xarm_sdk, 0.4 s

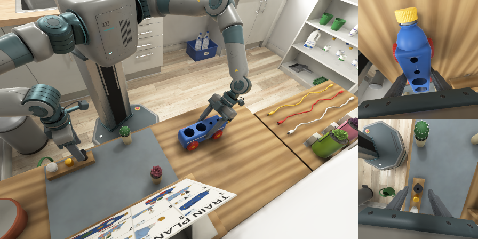R 368 -451 885, 0 1 -100, 92 -40 0, 68. L 669 -29 838, -22 -51 -83, 92 -40 0, 69. Base. Camera 844 -518 1506, -34 54 -77, 79 60 7
right.set_servo_cartesian([367.5, -450.6, 884.5, -179.9, -0.3, 66.2])
right.set_gripper_position(451)
left.set_servo_cartesian([668.7, -29.2, 837.6, 179.9, 33.8, 66.3])
left.set_gripper_position(461)
base.move(0.0, 0.0, 0.0)

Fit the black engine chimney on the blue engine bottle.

right.set_servo_cartesian([367.1, -450.2, 859.3, -179.9, -0.3, 66.3])
left.set_servo_cartesian([669.0, -29.6, 836.6, 179.8, 34.0, 66.2])
left.set_gripper_position(661)
